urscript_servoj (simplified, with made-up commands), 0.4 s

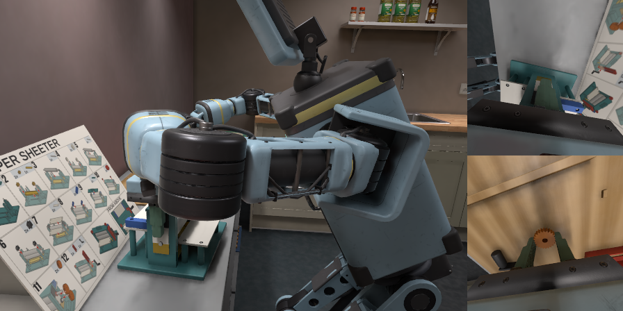R joints 125 62 -109 98 -94 80 -49, 512 -408 37, -1 -12 -99, 100 -8 0, 38. L joints 131 48 -101 117 -84 84 -27, 449 205 113, -1 0 -100, 99 -10 -1, 0. Torso joints 376. Base. Camera 256 834 471, 5 -96 -27, -100 -6 3
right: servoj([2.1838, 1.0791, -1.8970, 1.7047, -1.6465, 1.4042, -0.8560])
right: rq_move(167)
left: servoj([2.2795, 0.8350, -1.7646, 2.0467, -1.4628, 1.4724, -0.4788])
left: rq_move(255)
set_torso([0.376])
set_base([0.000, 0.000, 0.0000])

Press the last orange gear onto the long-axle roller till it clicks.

right: servoj([2.1685, 1.1450, -1.8127, 1.7979, -1.5047, 1.3259, -0.8631])
right: rq_move(199)
set_base([0.000, 0.000, 0.0003])
